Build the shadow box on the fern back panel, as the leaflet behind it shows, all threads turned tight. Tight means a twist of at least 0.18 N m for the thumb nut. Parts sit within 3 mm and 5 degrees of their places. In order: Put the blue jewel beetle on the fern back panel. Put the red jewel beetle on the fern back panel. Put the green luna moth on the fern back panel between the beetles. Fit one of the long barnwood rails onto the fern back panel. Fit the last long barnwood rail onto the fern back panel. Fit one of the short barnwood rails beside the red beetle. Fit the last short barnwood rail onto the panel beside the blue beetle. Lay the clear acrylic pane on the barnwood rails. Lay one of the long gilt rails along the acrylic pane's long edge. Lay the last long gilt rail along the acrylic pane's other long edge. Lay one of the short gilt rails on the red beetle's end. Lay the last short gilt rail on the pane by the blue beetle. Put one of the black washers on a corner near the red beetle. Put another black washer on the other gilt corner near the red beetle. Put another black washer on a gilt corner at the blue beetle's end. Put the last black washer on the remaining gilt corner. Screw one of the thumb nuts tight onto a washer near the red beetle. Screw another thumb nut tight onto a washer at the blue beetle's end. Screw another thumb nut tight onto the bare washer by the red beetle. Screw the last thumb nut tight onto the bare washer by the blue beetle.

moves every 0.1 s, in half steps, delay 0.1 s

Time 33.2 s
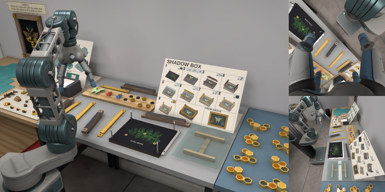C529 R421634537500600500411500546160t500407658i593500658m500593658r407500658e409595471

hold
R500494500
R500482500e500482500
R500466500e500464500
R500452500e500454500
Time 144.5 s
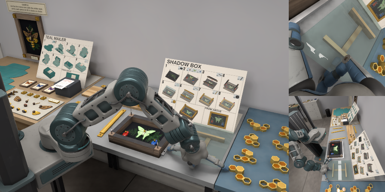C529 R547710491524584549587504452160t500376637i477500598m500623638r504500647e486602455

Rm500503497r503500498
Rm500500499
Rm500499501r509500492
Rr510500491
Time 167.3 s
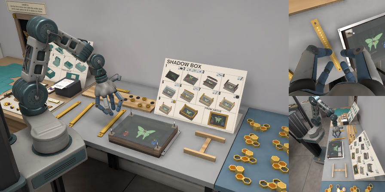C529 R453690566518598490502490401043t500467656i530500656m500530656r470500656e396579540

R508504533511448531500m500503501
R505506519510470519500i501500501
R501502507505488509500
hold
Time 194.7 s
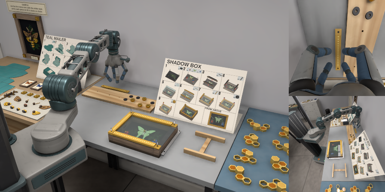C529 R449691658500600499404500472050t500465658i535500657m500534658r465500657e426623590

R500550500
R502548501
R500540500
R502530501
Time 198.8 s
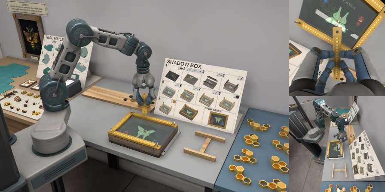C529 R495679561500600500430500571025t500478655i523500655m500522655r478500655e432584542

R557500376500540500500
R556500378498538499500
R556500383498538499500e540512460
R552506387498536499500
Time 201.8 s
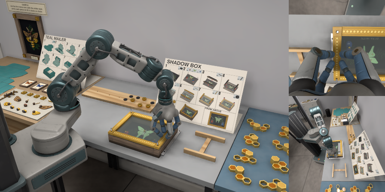C529 R516694518500600500471500596025t500478655i523500655m500522655r478500655e455591524

R500496500t500488502i512500502m500512502r488500502
R500484500t500488503i513500503m500514503r487500503
R500474500i508500502m500508502r492500502
R500480500t500498501i503500501r497500501
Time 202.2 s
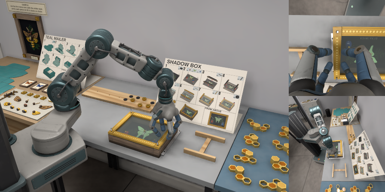C529 R516692518500600500471500596048t500466657i533500657m500533657r467500657e454590524

hold
hold
hold
Rt500492502i514500504m500509502r488500503
Rt500473505i537500505m500528505r458500504
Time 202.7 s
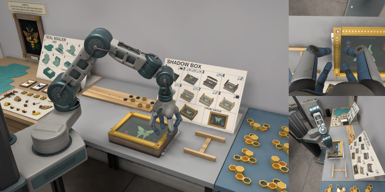C529 R516690518500600500471500596050t500465658i535500658m500535658r465500658e453589524

Rt500454502i568500494m500547502r428500491
Rt500453498i574500480m500548498r425500479
Rt500469495i555500477m500536495
Rt500484496
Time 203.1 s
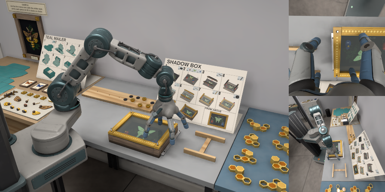C529 R516690518500600500471500596145t500417661i604500653m500581661r393500651e453589524

Rr489500491
Ri505500495
Rt500502499m500503498
Rt500513503m500493502
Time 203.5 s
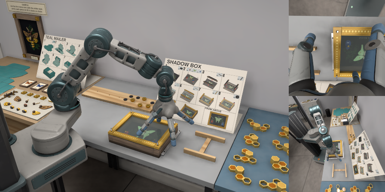C529 R516690518500600500471500596160t500407658i622500640m500593658r377500639e453589524

Rt500529507m500484506
Rt500529505m500484505
Rt500530502m500483504
Rt500530499m500483503
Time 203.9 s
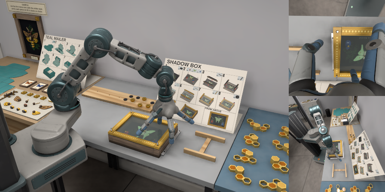C529 R516690518500600500471500596125t500436664i624500639m500580662r376500638e453589524

Rt500529497m500483503
Rt500524495m500483502
Rt500515495m500483501
Rm500483500
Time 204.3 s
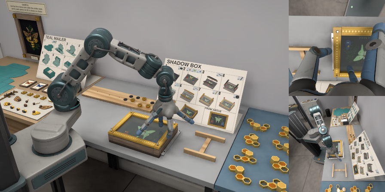C529 R516690518500600500471500596072t500469660i624500639m500561665r376500638e453589524

Rm500483499
Rm500485499
Rm500488498
R499498502t500502500m500481493
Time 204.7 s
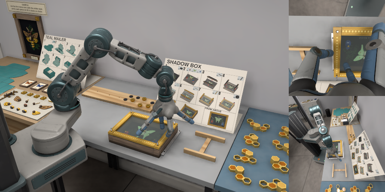C529 R516690518500600500471500596049t500474658i624500639m500542664r376500638e453589524

R492488514m500484493
R480480533
R461484564
R446492590
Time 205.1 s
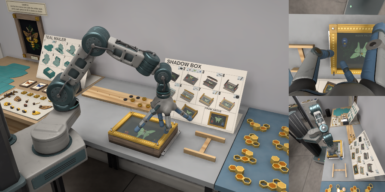C529 R513687522500600500471500596031t500475658i624500639m500525658r376500638e451588525

R437498606
R436500610
R436500610e450498542
R436498610e451498541
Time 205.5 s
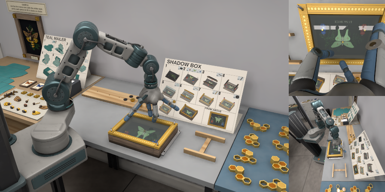C529 R499687547501600500471500596030t500476658i624500639m500525657r376500638e437585536

R433500611e454500540
R435500612e460500540
R435500612e460506540
R435500612
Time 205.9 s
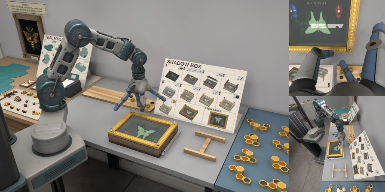C529 R486687568500600500471500596030t500476658i624500639m500525657r376500638e430585543

R436500610
R444500611
R481500611502502501500
R523500602502506501500
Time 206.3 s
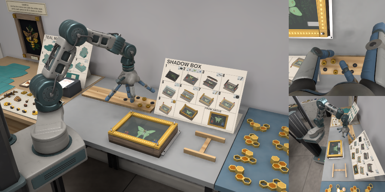C529 R474687592500600500471501596030t500476658i624500639m500525657r376500638e423587552

R575502571502508501500
R609502540502508501500
R619504520502508501500
R607508513502508501500
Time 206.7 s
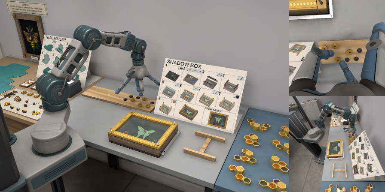C529 R490687606500600499477501597030t500476658i624500638m500525657r376500638e435595562

R572520508
R540528503501502498500
R515520500
Re497508501
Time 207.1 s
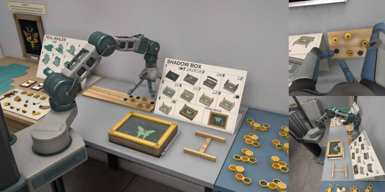C529 R503691607499600499480501598030t500476658i624500638m500525657r376500638e449604564

R501500498
hold
R500504500
R501518498
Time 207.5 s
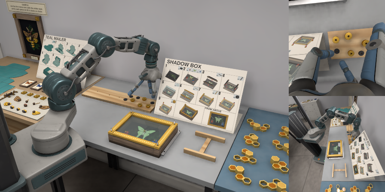C529 R503692607500600500480500598030t500476658i624500638m500525657r376500638e449605565

R500534500
R500542500
R498540499
R501534498
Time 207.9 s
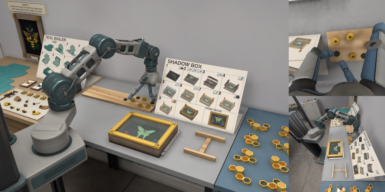C529 R503698607500600500480500598030t500476658i624500638m500525657r376500638e450607565

R502524501
R500514500
hold
hold
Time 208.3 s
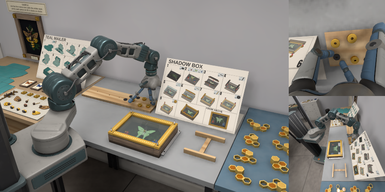C529 R503703607500600500480501598030t500476658i624500638m500525657r376500638e451609566

hold
Rt500505500m500495500
R500500500
Rt500505500
Rt500505500m500495500
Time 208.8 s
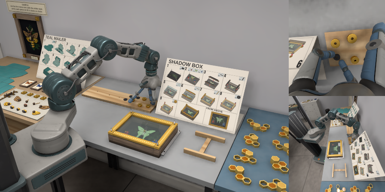C529 R503703607500600500480500598022t500480658i624500638m500521657r376500638e451610566

Rt500505500m500495500
Rt500506500m500495500
Rt500506500m500495500
Rt500502499m500497499
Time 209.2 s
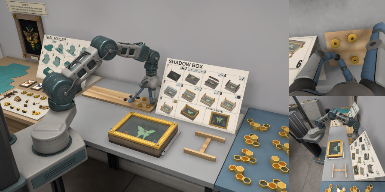C529 R503703607500600500480500598012t500485658i624500638m500517658r376500638e451610566

R500502500t500504497i498500501m500492496r502500502
Rt500506496i496500503m500490495r504500504
Rt500507497i494500505m500490495r506500505
Rt500506498i493500505m500492496r506500505
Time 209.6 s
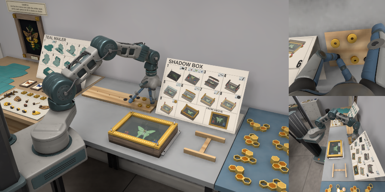C529 R503703607500600500480500598003t500489656i621500640m500511656r378500640e451609566

R501496498i493500505m500490495r506500505
R500488500t500507497i493500505m500489495r507500505
R502468501t500508496i494500504m500488494r507500505
R500448500i494500504m500487493r507500505
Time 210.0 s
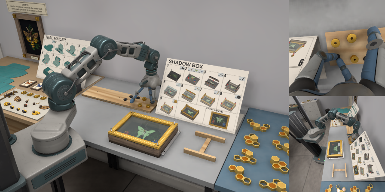C529 R503701607500600500480500598002t500490656i613500646m500511656r386500647e451609566

R492422499i493500504r507500505
R477406497i494500504r507500504
R439418495i495500503r504500502e440450484
R405444489i495500503e416448483
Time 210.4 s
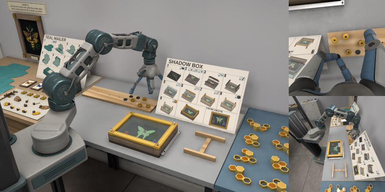C529 R500684607500600500480500598002t500490656i606500651m500511656r394500652e447602563

R384472483i495500503r504500502e403448478
R385490469500502500500i495500503r505500503
R412500436i495500503r506500503
R443500406499502502500
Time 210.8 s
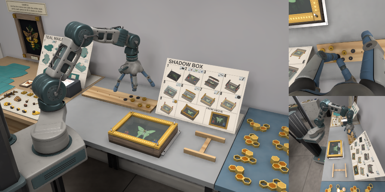C529 R477679602501600501481499598002t500490656i601500654m500511656r398500654e427590558

R479500386499504502500
R507502382497504501500i498500501r502500501
R518508391497504501500
R519514404
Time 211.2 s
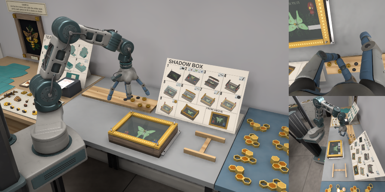C529 R474679578501600501483499599002t500490656i598500656m500511656r402500656e418582546

R512526438
R505534472
R502524494
hold
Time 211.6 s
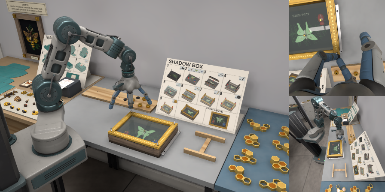C529 R476685567500600500484500599002t500490656i597500656m500511656r403500656e420581541

R500500500500502500500
hold
hold
R500506500
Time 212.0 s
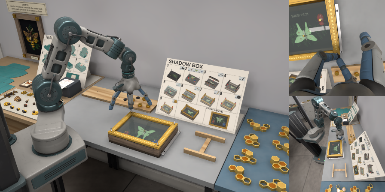C529 R476685567500600500485500599002t500490656i597500656m500511656r403500656e420581542

R501512498
R503514499
R503512499
hold
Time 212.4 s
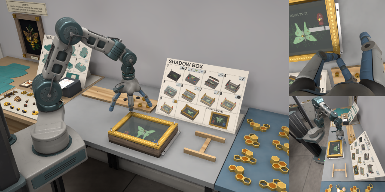C529 R476688567500600500485500599002t500490656i597500656m500511656r403500656e421582542

hold
hold
R500508500
R500514500
R500518500
